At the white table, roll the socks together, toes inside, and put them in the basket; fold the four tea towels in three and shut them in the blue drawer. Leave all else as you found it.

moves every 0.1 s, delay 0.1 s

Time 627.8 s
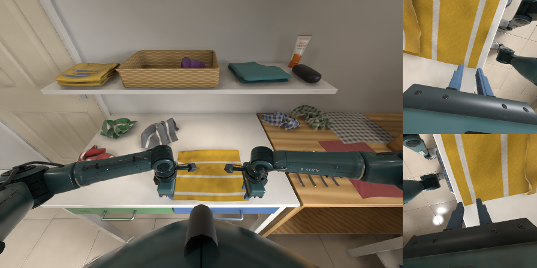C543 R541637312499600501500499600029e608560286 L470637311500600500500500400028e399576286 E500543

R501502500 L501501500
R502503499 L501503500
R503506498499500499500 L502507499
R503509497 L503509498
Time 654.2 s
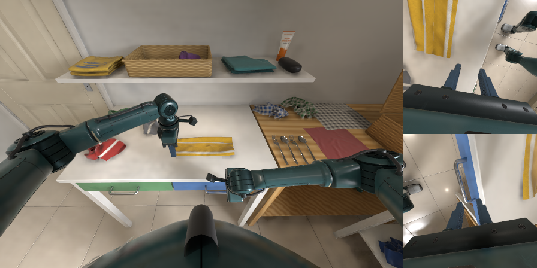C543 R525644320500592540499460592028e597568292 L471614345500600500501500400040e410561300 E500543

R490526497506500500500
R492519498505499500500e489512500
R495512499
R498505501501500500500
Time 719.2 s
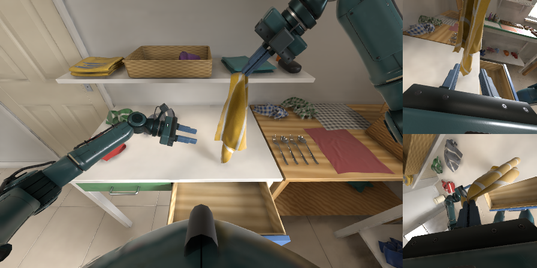C543 R527535350446582519580557481002e598537298 L494598350594534504503503400043e400579284 E500543

R500499500 L522500506498501498496
L522502505498501498500
L521503504499501498500
L521505503
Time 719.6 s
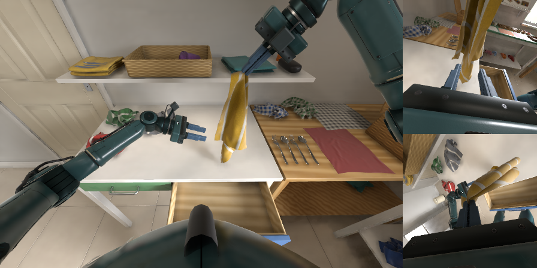C543 R527535350446582519580557481002e598537298 L504598352595531501501500400039e408580289 E500543

L521506501500500500497
L521506500
L519506501
L514505501
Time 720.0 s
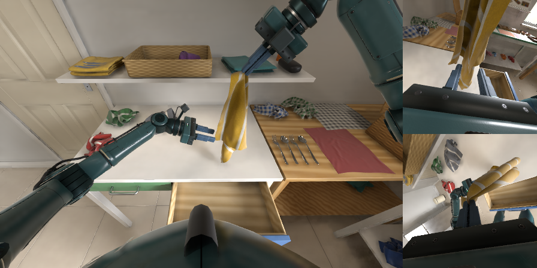C543 R527535350446582519580557481002e598537298 L513600352595531500500500400036e415582291 E500543

L509503500e504499503
hold
hold
hold
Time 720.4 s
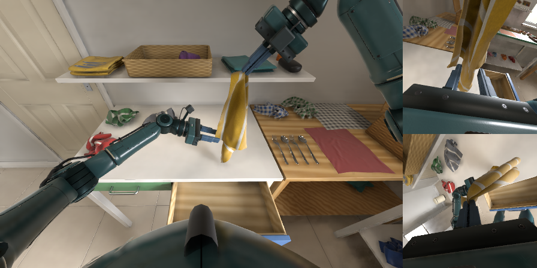C543 R527534350446582519580557481002e598537298 L516601353595531501501500400036e418581293 E500543

hold
L501501500500500500487
L502501500500500500476
L502501500
L502501500500500500475
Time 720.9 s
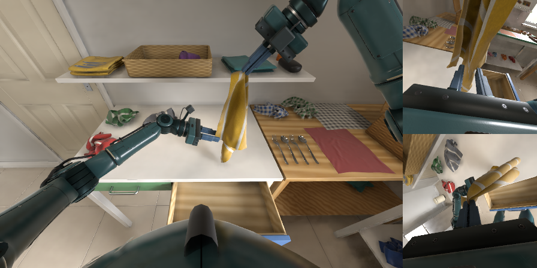C543 R527534350446582519580557481002e598537298 L516601353595531501501500400021e418582293 E500543

L502501500
hold
L501500500
hold
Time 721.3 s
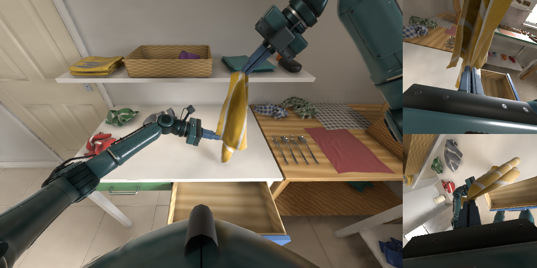C543 R527534350446582519580557481002e597537298 L517602353595531501501500400002e418582293 E500543

hold
hold
hold
R501501499499502500500 L497499499501500501500
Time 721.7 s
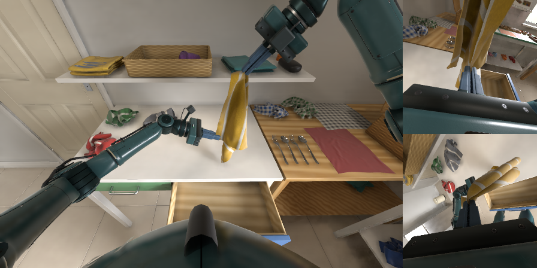C543 R527534350446582519580557481002e598537298 L517602353595531501501500400002e419582293 E500543

R503502499497505500500 L493497498501499503500
R505505497495509500500e507498495 L487494496502498506500e492498499
R507507495494512500500 L482491495503497508500e475486498
R508508494493514500500 L478490494504497509500e469478500
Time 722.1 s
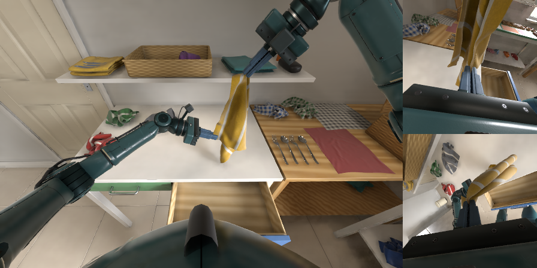C543 R528536349447583520578556471002e599538297 L513600351593536503502502400002e415581292 E500543

R509508495492515500500 L476489494504497510500
R509508495491515500500 L476489494504497511500
R509509494491515500500 L476489493504497511500
R509510493492515500500 L477488493505497511500
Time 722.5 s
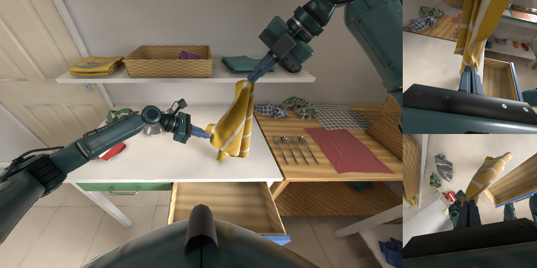C543 R532540347452585521569551449002e602538295 L503596349586549510506509401002e403572291 E500543

R510511493492516500500 L478487492504497511500
R511513491493517499500 L481485489504497513500
R511515489495517499500 L484484486503497515500
R512517488496517499500 L486483485503497516500
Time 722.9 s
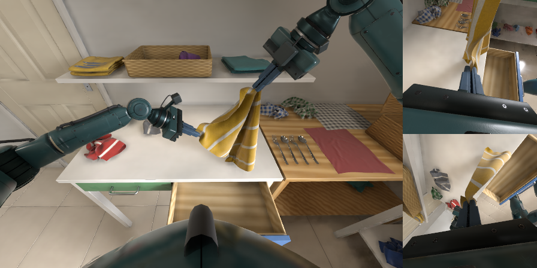C543 R536545343457588522554545429002e606539292 L495590345576563517509517402002e394563290 E500543

R512518488496516498500 L486483485503497515500
R512518488496517498500 L486482485503497515500
R512517488496517498500 L485482485502497516500
R512518488495517499500 L486482485502497516500e500474505
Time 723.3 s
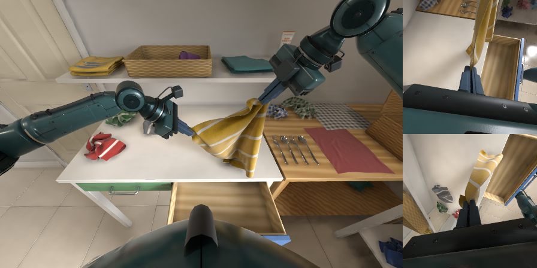C543 R541552338465590527536539415002e612542286 L489582339559577523509523403002e391553290 E500543

R511518487496517498500 L488483484502497516500e502472506
R509518484497516497500 L493485482502498517500e509474510
R508519480497515495500 L497485480501498518500
R508519478497515494500 L499485479501497518500
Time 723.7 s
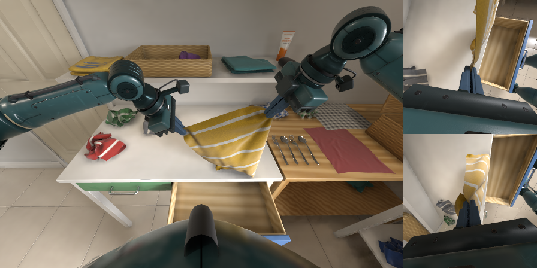C543 R545560332475592530516534407002e616544281 L484575332538588528506527404002e392542293 E500543

R508519479498515494500 L500486479501497517500
R507519480498514495500 L500487479501497517500
R507517481498513495500 L499488481500498515500
R505512486498510496500 L499491486500498511500
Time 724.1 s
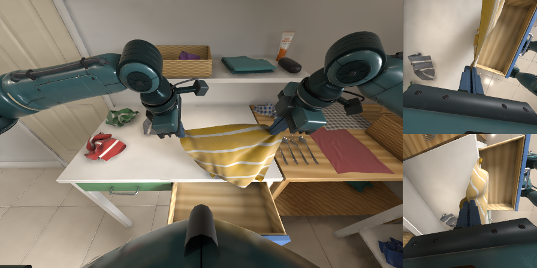C543 R549568324489595531498531405002e618544278 L484570323514594530503530405002e401532299 E500543

R503508491499506497500 L499494491500499508500
R501504496
R500501498500501500500 L500499499
R500500500
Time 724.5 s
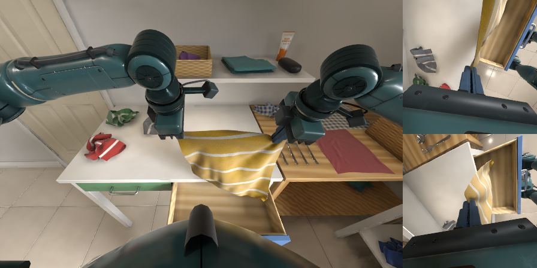C543 R550571320495595530492530405002e618545278 L484568320505595530501530405002e407527301 E500543

L500500500501500500500
hold
hold
hold
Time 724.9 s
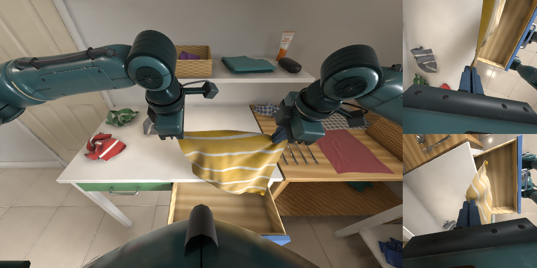C543 R550571320495595530491530405002e618545277 L484568320505595531502531405002e407527302 E500543

hold
hold
hold
hold
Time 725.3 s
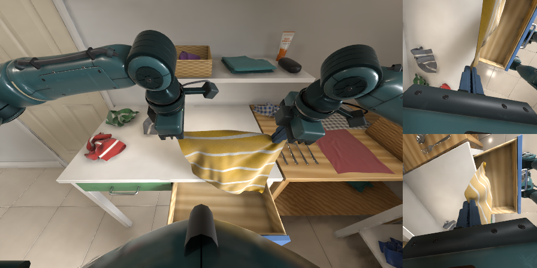C543 R550571320495595530491530405002e618545277 L484568320505595531502531405002e407527302 E500543

hold
hold
hold
hold
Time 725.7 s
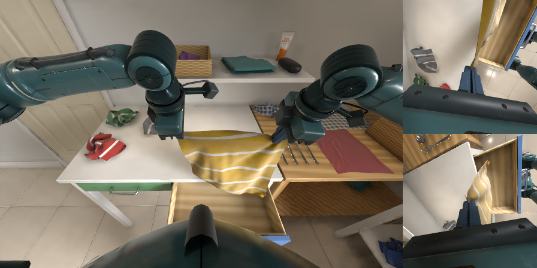C543 R550571320495595530491530405002e618545277 L484568320505595531501531405002e407527302 E500543

hold
hold
hold
hold
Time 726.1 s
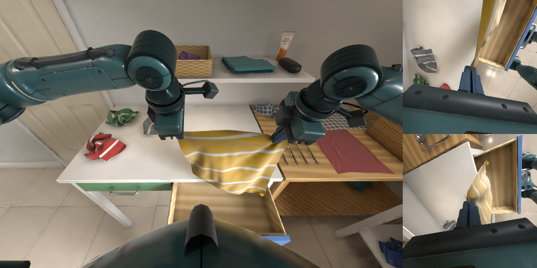C543 R550571320495595530491530405002e618545277 L484568320505595531502531405002e407527302 E500543

hold
hold
hold
R500499499 L500498499
R500497497500500501500 L500495498499500499500
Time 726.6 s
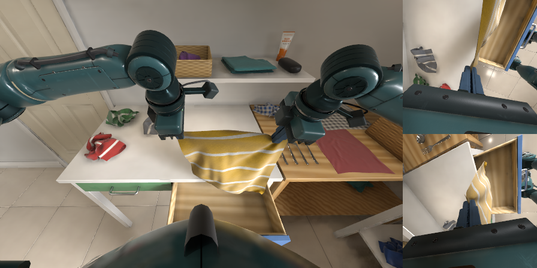C543 R550571320495595530491530405002e618545277 L484568320505595531502531405002e407527302 E500543

R500494495500500503500 L500491495499500497500
R500492493500500504500 L500488493499500496500
R500491492500499504500 L500485491499501496500
R500490491499499504500 L500484491498501496500
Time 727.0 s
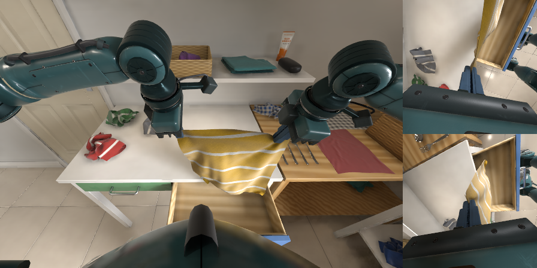C543 R550569318491595530490530405002e620544276 L484564318508595530503529404002e405526301 E500543

R500490491499499505500 L500484492498501496500
R500491493500499505500 L500486493499500497500
R500493495500500503500 L500489494499500498500
R501496497 L501493496
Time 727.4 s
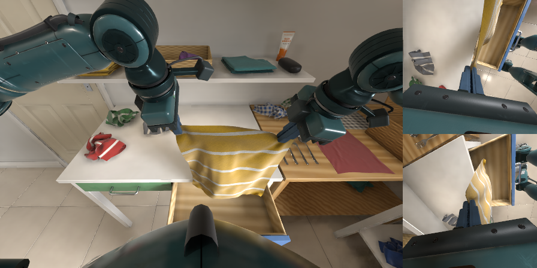C543 R550565315484594530490528405002e622543272 L484558314514595527503527404002e404524299 E500543

R500498498500500501500 L500497499500500499500
hold
hold
hold
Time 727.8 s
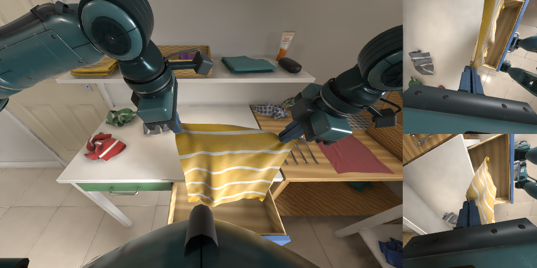C543 R550564314483594530489528405002e623543271 L484556313515595527504527404002e403524299 E500543

hold
hold
hold
hold
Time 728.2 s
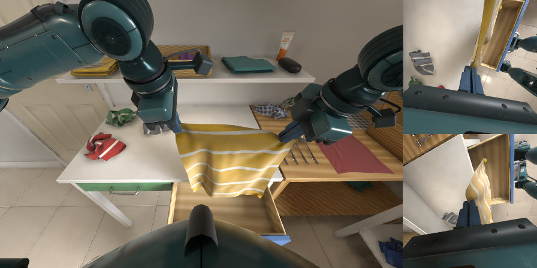C543 R550564314483594530489528405002e623543271 L484556313515595527504527404002e403524299 E500543

hold
hold
hold
hold
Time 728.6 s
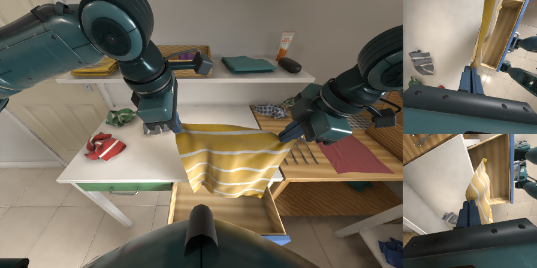C543 R550564314483594530489528405002e623543271 L484556313515595527504527404002e403524299 E500543

hold
hold
hold
hold
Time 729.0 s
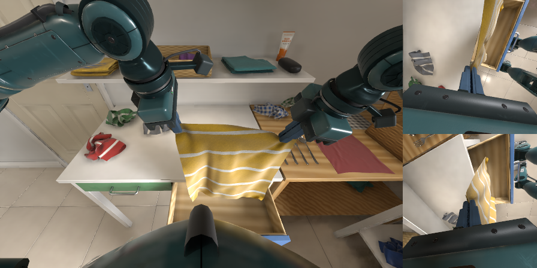C543 R550564314483594530489528405002e623543271 L484556313515595527504527404002e403524299 E500543

hold
hold
hold
hold
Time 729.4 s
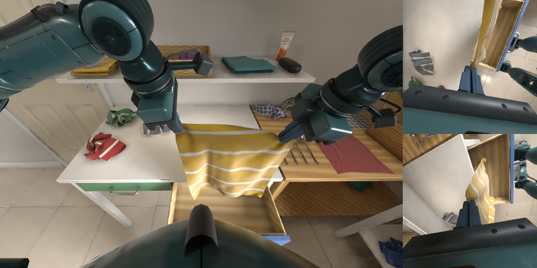C543 R550564314483594530489528405002e623543271 L484556313515595527504527404002e403524299 E500543

hold
hold
hold
hold
